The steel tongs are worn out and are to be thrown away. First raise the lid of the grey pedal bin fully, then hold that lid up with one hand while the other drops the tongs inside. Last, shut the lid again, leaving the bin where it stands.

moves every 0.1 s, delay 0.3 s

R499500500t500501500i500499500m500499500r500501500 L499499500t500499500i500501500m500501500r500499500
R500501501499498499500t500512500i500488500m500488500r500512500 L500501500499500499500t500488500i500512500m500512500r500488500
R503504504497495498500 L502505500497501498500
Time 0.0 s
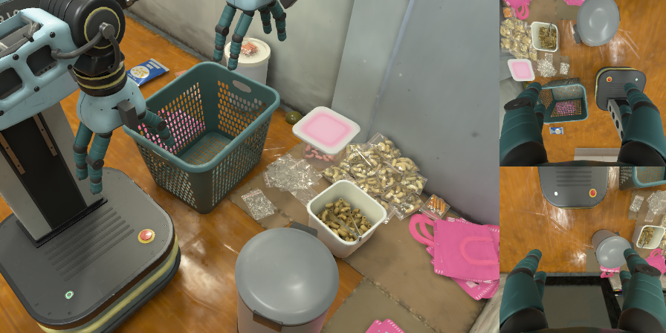C548 R455613352500600500568500573112t519434631i519566631m481566631r481434631e402568297 L501602413500600500432500427112t519566631i519434631m481434631r481566631e486581479

R506507507494490496500t500511500i500489500m500489500r500511500 L504509500495502496500t500489500i500511500m500511500r500489500
R508510510491486495500t500510499i500490499m500490499r500510499 L507513500493502495500t500489499i500511499m500511499r500490499
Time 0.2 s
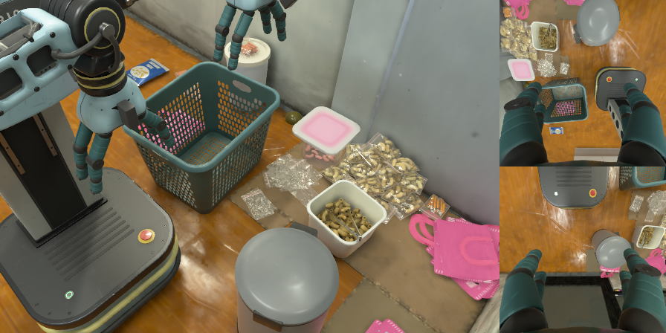C548 R455613352500600500568500573112t519435631i519565631m481565631r481435631e402568297 L501602413500600500432500427112t519565631i519435631m481435631r481565631e486581479

R510513512489484494500t500511500i500490500m500490500r500510500 L509517499491503494500t500489500i500511500m500511500r500489500
R511515513488482493500t500511500i500489500m500489500r500511500 L510520499490503493500t500489500i500511500m500511500r500489500
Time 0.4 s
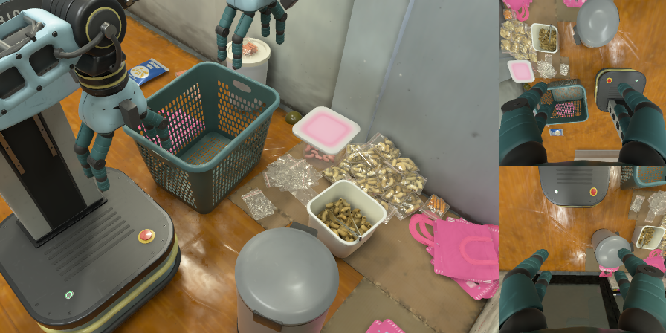C548 R456614353501600498566501575095t519445631i519556632m481556632r481444632e403568298 L502603413501600498431499427095t519555631i519444631m481444631r481556632e486582480

R512515513488481493500t500512500i500489500m500489500r500511500 L511522499489504492500t500488500i500512500m500512500r500488500
R512515513488481493500t500512500i500489500m500489500r500511500 L512523499488504491500t500488500i500512500m500511500r500489500
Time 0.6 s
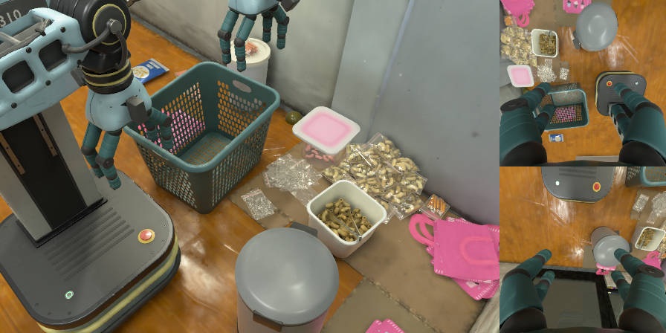C548 R457616354504600493559503581084t519450631i519551631m481551631r481449631e405568300 L503606413504600494431498428084t519549631i519449631m481449631r481551631e484585481

R512515513488481493500t500505500i500489500m500489500r500511500 L512523499488504491500t500488500i500512500m500512500r500489500
R512515513488481493500t500504500i500496500m500496500r500504500 L512523499488504491500t500488500i500512500m500512500r500488500
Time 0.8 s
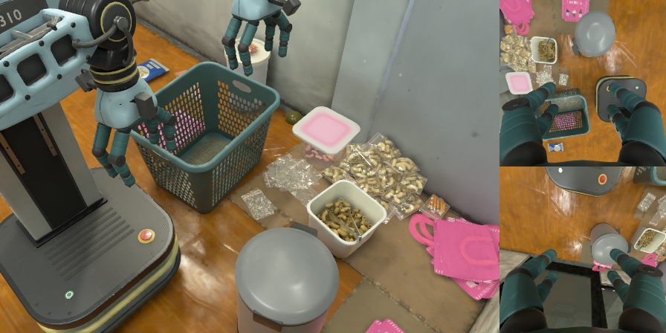C548 R460619356509599487551507586071t519457631i519545631m481545631r481455631e407568303 L505609412507599488429497430071t519543631i519456631m481456631r481545631e482590482

R512515513488481493500t500501500 L512523499488504491500t500488500i500512500m500512500r500488500
R511515513488481493500t500508498i500490498m500490498r500510498 L512524499487504491500t500488500i500512500m500512500r500488500
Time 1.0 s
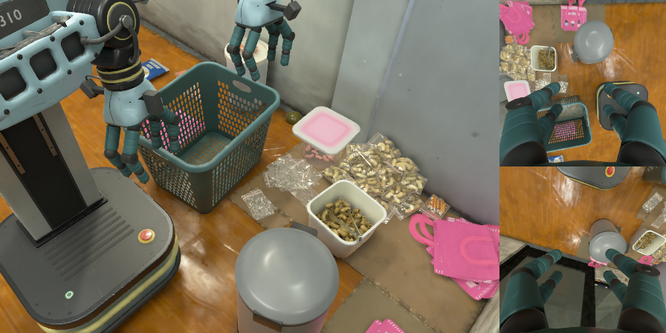C548 R462621358514597481541511590057t519465631i519538631m481538631r481462631e409567306 L507613412512598481427496432056t519535631i519463631m481462631r481538631e479596484

R511516513488480492500t500502499i500498499m500498499r500502499 L513524500488504491500t500495500i500511500m500511500r500488500
R511516513488480492500t500508499i500487498m500487498r500513498 L512524500488504491500t500496500i500506500m500506500r500494500e464529503
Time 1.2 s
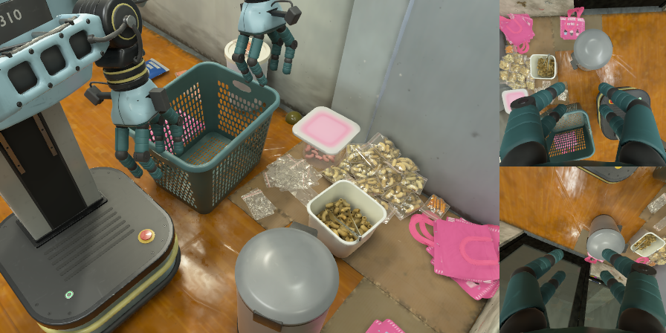C548 R464624361520595476532516593053t519466631i519535631m481535631r481465631e411567309 L510617412516595474425494434042t519528631i519469631m481469631r481532631e475603485

R512516513487480492500t500497501i500502501m500502501r500498501 L512524499488504491500t500499500i500502500e464526502
R512515513488481493500i500503501m500503501r500497501 L512524499488503491500t500493498i500508497m500508497r500492497
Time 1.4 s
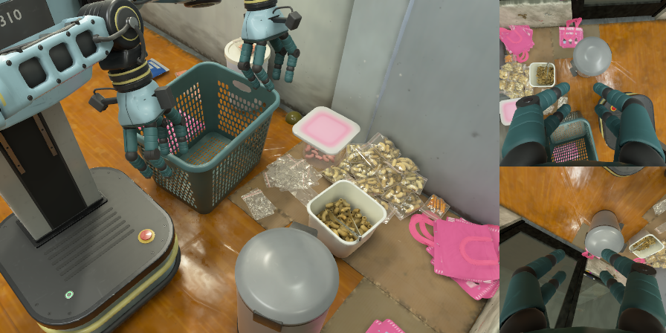C548 R467626363526592472522522595046t519470630i519532631m481532631r481468631e413567311 L512621411520592467423493436028t519520631i519476631m481476631r481525631e470609486

R512515513488481493500 L513524499487503491500t500499499i500502499m500502499r500497499
R512515513488481493500i500503500m500503500r500497500 L513524499487503491500t500501500i500501500m500501500r500499500
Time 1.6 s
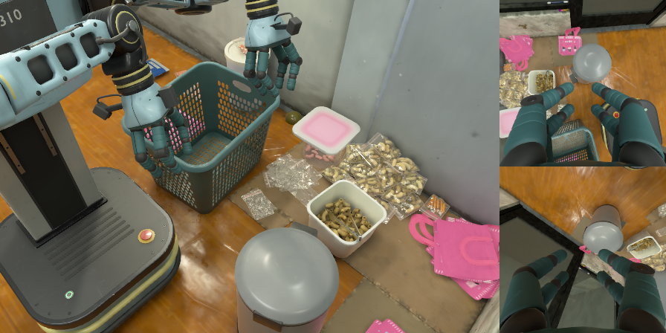C548 R469629365534589469512528595040t519472630i519528630m481528630r481472630e415567314 L515625411523589460422493438023t519519631i519480631m481480631r481520631e464614486

R511516513488481493500e507497519 L513524499488504491500t500502501
R511516512488481493500 L513524500488504491500t500501501r500501501
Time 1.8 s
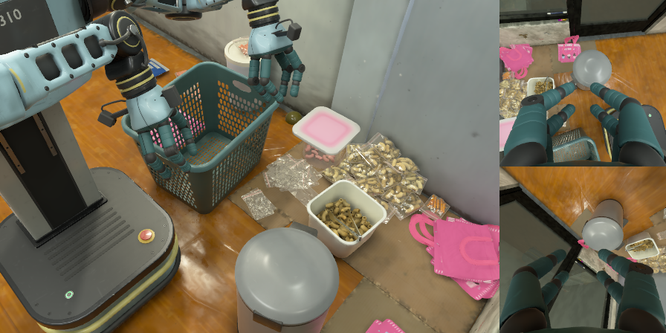C548 R471632367541585467503535594046t519469631i519530631m481530631r481469631e416567317 L517629411526584453420492441017t519516630i519483630m481483630r481518630e458618486

R512516512488481493500e506502516 L513524499488504491500
R512515512488480493500e506511511 L513524499487504491500
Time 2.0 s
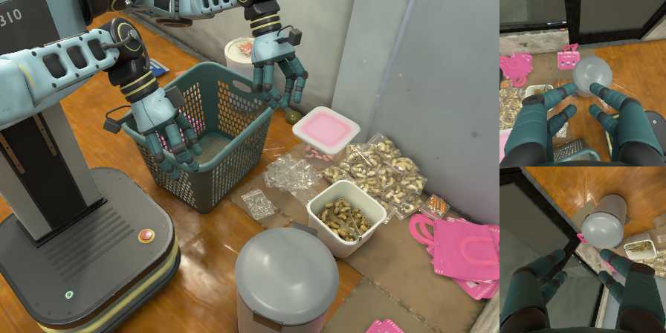C548 R474634369548581466494541591048t519468631i519532631m481532631r481468631e417567320 L519633410529579447418492443018t519518631i519483630m481483630r481517630e453622485

R512515512488480493500e506518508 L513524499487503491500
R512515512488481493500e506522507 L513524499487503491500
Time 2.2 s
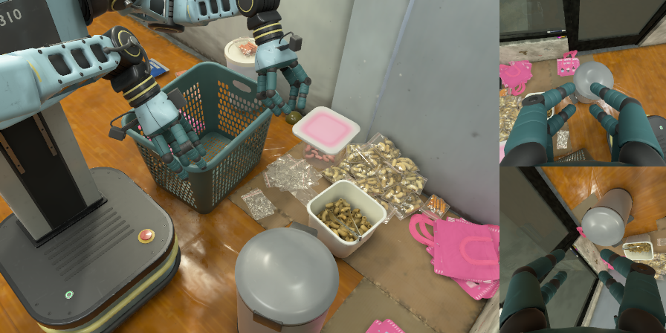C548 R476637371554577466486548587048t519468631i519532631m481532631r481468631e419566323 L522637410532574441417492445020t519518631i519482631m481482631r481518631e448625484

R511516512488481493500e505523505 L513524499488503491500
R511516512488481493500e504523504 L513525499488504492500
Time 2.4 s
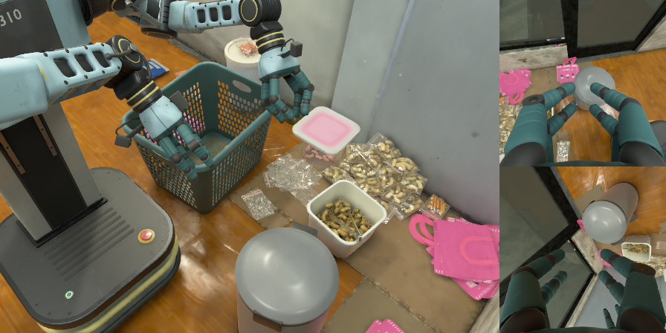C548 R478639373561572467479555581048t519468631i519532631m481532631r481468631e420568326 L524641410534568435415492448020t519518631i519482631m481482631r481518631e444628482

R512516512488480493500e503523503 L513525499488504492500
R512516512488480493500e502524501 L513525498488504491500
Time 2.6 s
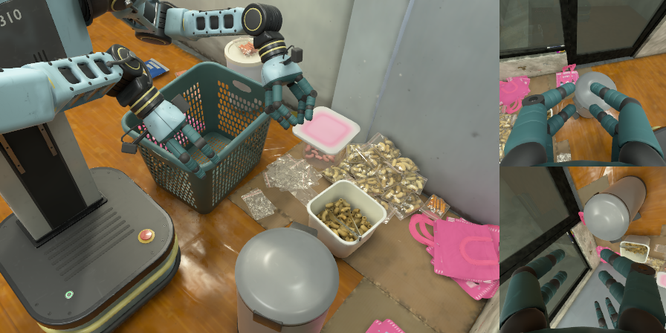C548 R481642375567567469472561574049t519468631i519532631m481532631r481468631e421571327 L527645409536561429413493450020t519518631i519482631m481482631r481518631e441631480

R512516512488480493500e502522501 L513524499488503491500
R512516511488481492500e501522501 L513524499488503491500e500511486
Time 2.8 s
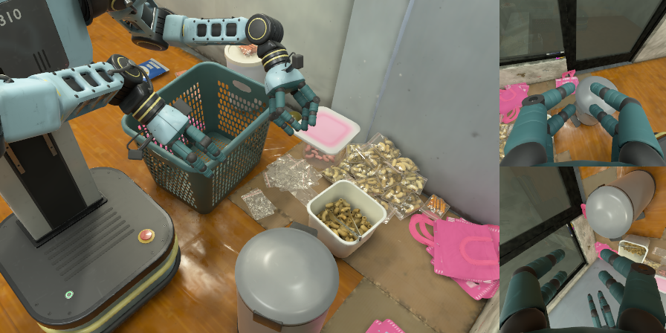C548 R483645377573563472467567566049t519468631i519532631m481532631r481468631e421575327 L529649409536554424412493453020t519518631i519482631m481482631r481518631e439633478

R512516511488481492500e500522501 L513524499488504492500e506514479
R512516511488481493500e499522500 L513523499489504492500
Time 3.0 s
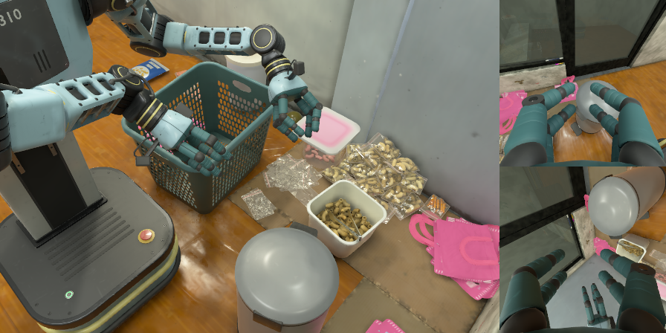C548 R485647379578558477463573557049t519468631i519532631m481532631r481468631e422578328 L531654409537547420411495456020t519518631i519482631m481482631r481518631e438636475

R512516511488481493500e498521498 L512521499490503493500
R511515510489482494500e497522497 L510518498491502493500
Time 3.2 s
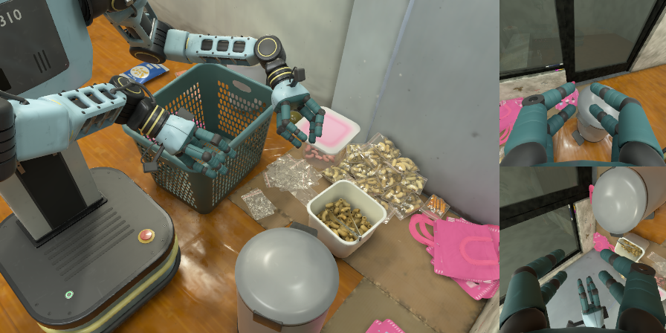C548 R488650381583553482460578548049t519468631i519532631m481532631r481468631e422582328 L534657408537539416409496458020t519518631i519482631m481482631r481518631e438638472

R509513509491484494500e497519497 L507515498493502494500
R507510506493488496500e497515497 L505511498494502495500
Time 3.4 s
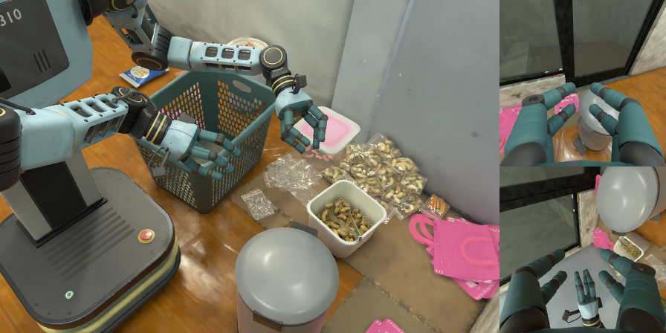C548 R490653383586549487459583537049t519468631i519532631m481532631r481468631e422585328 L536661408537532413408497460020t519518631i519482631m481482631r481518631e439640468

R505506504495492497500e498512499 L503507499496501497500
Re499507500
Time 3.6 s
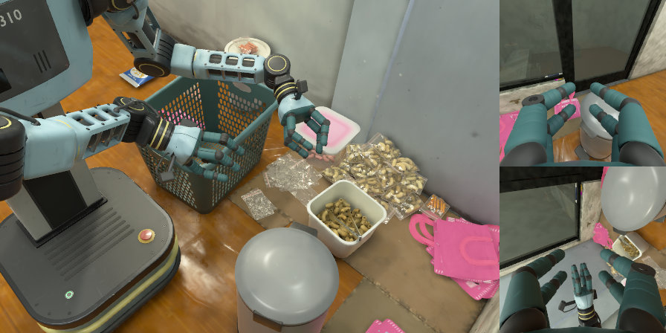C548 R492655385589545493458587527049t519468631i519532631m481532631r481468631e421589328 L538664408537526411408499462020t519518631i519482631m481482631r481518631e441642464

R500501501499498499500
R499500500
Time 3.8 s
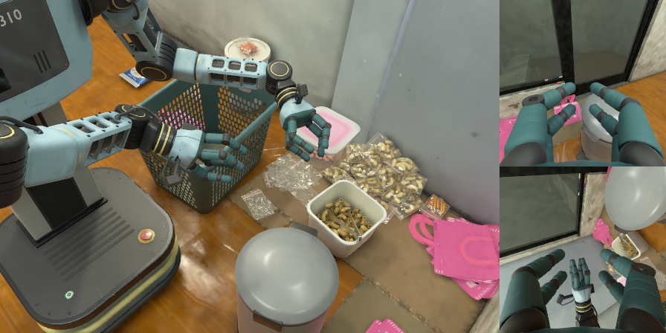C548 R493657387590543498459589521049t519468631i519532631m481532631r481468631e421592328 L539666408536522409407500463020t519518631i519482631m481482631r481518631e443643462

hold
hold
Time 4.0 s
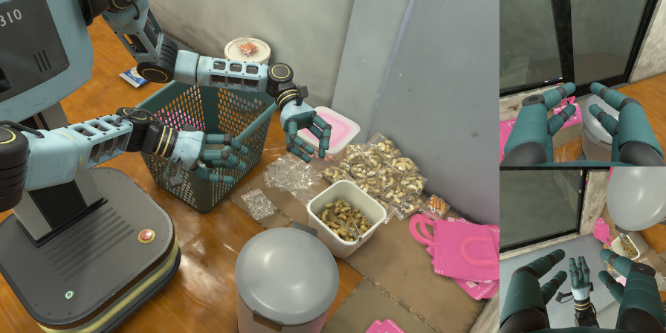C548 R494657387591542499459589519049t519468631i519532631m481532631r481468631e421593327 L539667408536520409407500463020t519518631i519482631m481482631r481518631e443644461

hold
hold
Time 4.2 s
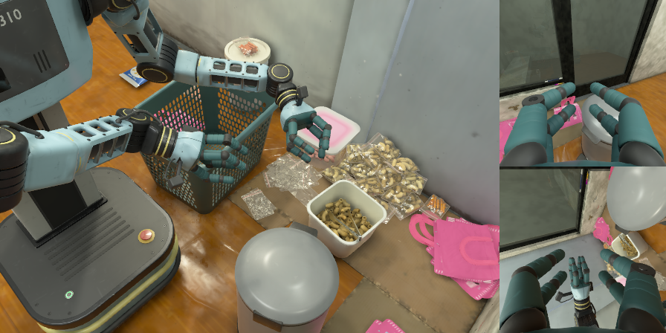C548 R494657387591542499459589518049t519468631i519532631m481532631r481468631e421593327 L539667408536520409407500463020t519518631i519482631m481482631r481518631e443644461

R499498500
R498498500
L499498501
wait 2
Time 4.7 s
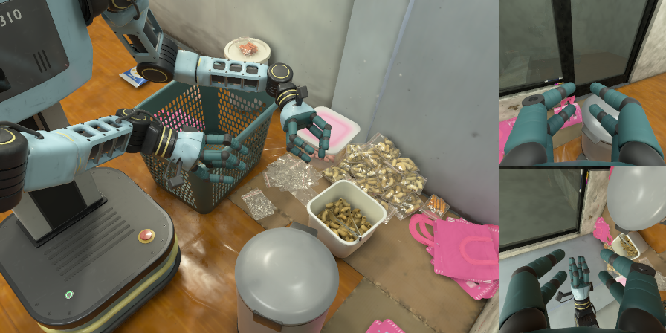C548 R494657387591542499459589519049t519468631i519532631m481532631r481468631e421593327 L539667408536521409407500463020t519518631i519482631m481482631r481518631e443644461

L499499500
hold
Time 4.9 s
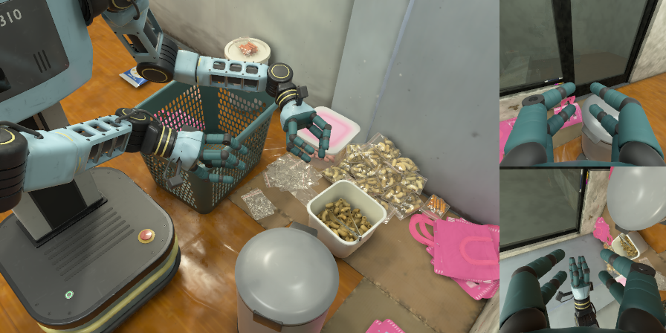C548 R494657387591542499459589519049t519468631i519532631m481532631r481468631e421593327 L539667408536521409407500463020t519518631i519482631m481482631r481518631e443644461

hold
R499502500e500503501 L499502500e501503501
R499507500e500508501 L499507500e501508501
R499514500e500514501 L499513500e501514501
R500520500e500521500 L499519500e501520500
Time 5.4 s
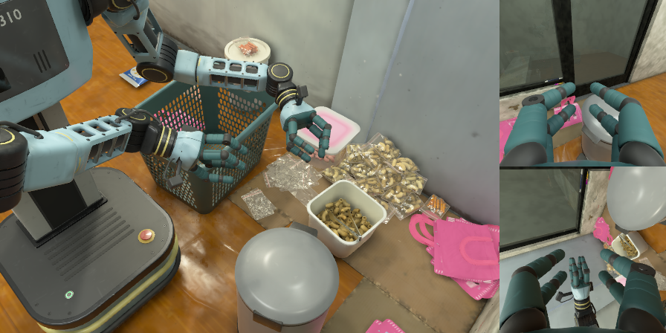C548 R494657387591542499459589519049t519468631i519532631m481532631r481468631e421593327 L539667408536521409407500463020t519518631i519482631m481482631r481518631e443644461

R500525500e500526501 L499525500e501524499
R499530500e500530502 L499530500e502527498
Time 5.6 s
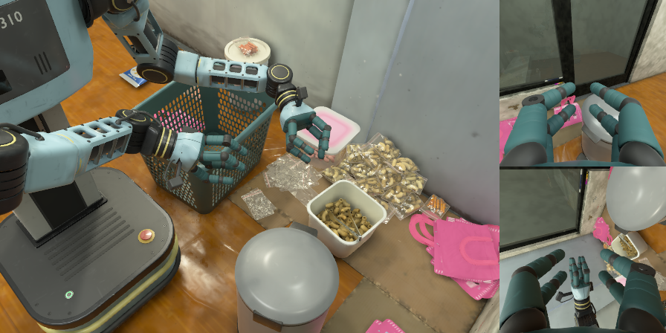C548 R494659387591542499459589519049t519468631i519532631m481532631r481468631e421594327 L539668408536521409407500463020t519518631i519482631m481482631r481518631e443645461

R499531500e500530502 L500531500e502527498
R499529500e500529501 L499529500e501527499
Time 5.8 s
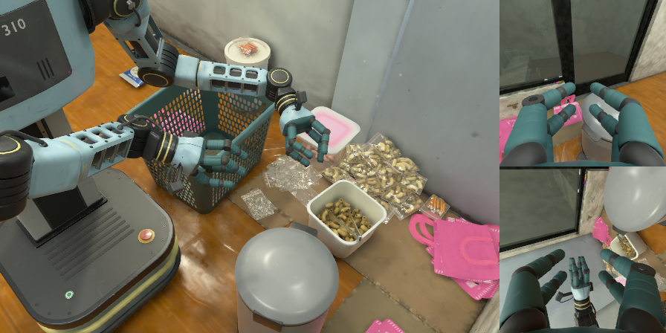C548 R494662387591542499459589519049t519468631i519532631m481532631r481468631e421597327 L539672408536521409407500463020t519518631i519482631m481482631r481518631e443647461

R499527500e500527501 L499527499e501527500
R499526499e500527500 L499526499e501527500
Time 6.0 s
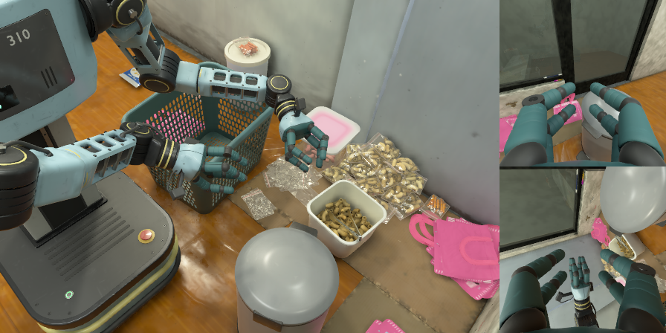C548 R494667387591542499459589519049t519468631i519532631m481532631r481468631e421602327 L539677408536521409407500463020t519518631i519482631m481482631r481518631e443652461

R499527500e500527500 L499526500e501527500
R499526500e500527500 L499525500e501527500
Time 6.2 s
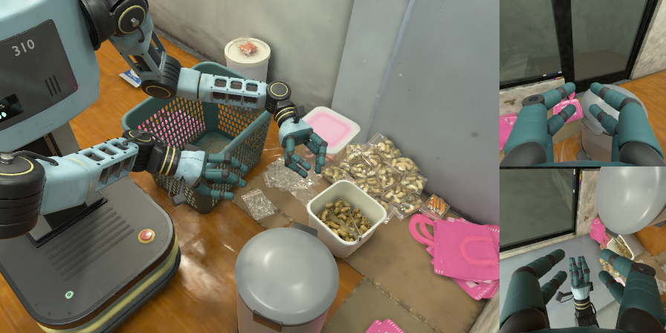C548 R494672387591542499459589519049t519468631i519532631m481532631r481468631e421607328 L539682408536521409407500463020t519518631i519482631m481482631r481518631e444656460

R499526500e500527500 L499526500e501527500
R499525500e500526500 L499525500e501527500
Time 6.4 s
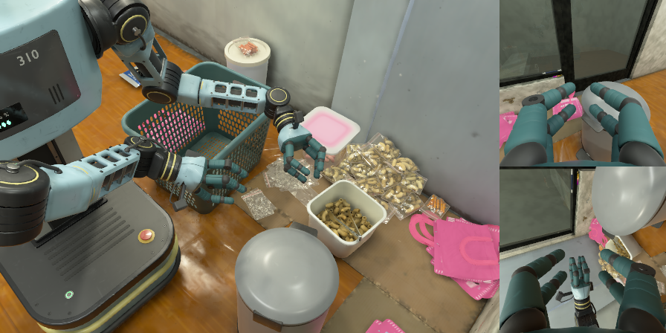C548 R494677387591542499459589519049t519468631i519532631m481532631r481468631e421611328 L539687408536521409407500463020t519518631i519482631m481482631r481518631e444661460

R500526499e500527500 L500526500e501527500
R500525500e500527500 L500525500e501527500
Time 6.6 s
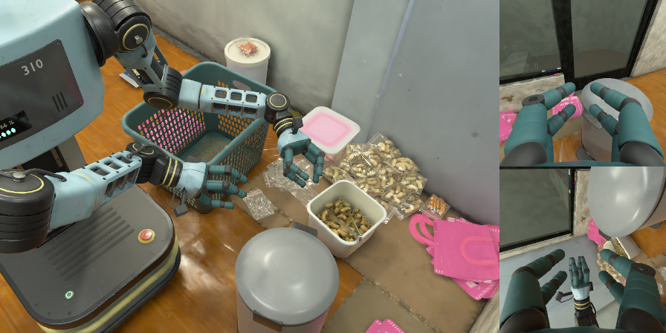C548 R494681387591542499459589519049t519468631i519532631m481532631r481468631e421616328 L539691408536521409407500463020t519518631i519482631m481482631r481518631e444665460

R499526500e500527500 L500525500e501527500
R499526500e500527500 L499526500e500527500
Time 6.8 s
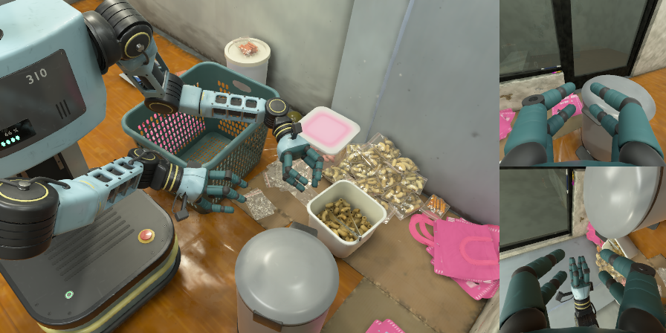C548 R494686387591542499459589519049t519468631i519532631m481532631r481468631e421620328 L539696408536521409407500463020t519518631i519482631m481482631r481518631e443670460

R499526500e500527500 L499526500e500527500
R499526500e500527500 L499526500e500527500
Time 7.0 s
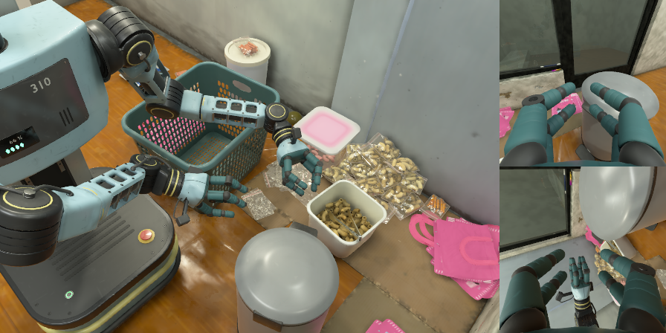C548 R494690387591542499459589519049t519468631i519532631m481532631r481468631e421624328 L539700408536521409407500463020t519518631i519482631m481482631r481518631e444674461

R499526500e500527500 L499526500e501527500
R499526500e500526500 L499525500e501527500
